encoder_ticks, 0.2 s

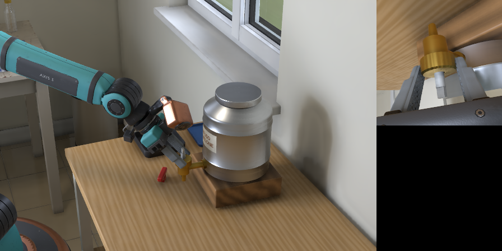R joints 13 -11 117 6 30 -10, 677 -129 963, 68 -10 -72, 14 99 -1, 43. Camera 767 -1520 1843, -5 87 -49, 100 5 -1
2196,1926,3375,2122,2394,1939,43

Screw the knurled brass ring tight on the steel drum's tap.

2142,1930,3373,1832,2409,2345,33
